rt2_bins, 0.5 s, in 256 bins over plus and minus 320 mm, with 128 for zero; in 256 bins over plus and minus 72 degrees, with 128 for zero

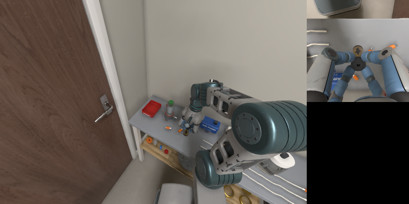R 450 128 132, 0 0 -100, 84 54 1, 26, tips 0 -21 157, 22 0 157, 0 24 157, -22 0 157. Base. Camera 17 190 723, 67 23 -71, 33 -95 0

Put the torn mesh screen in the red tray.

0 143 156 149 128 128 128 237 128 128 128 128 128 128 128 128 128 128 128 128 128 128 128
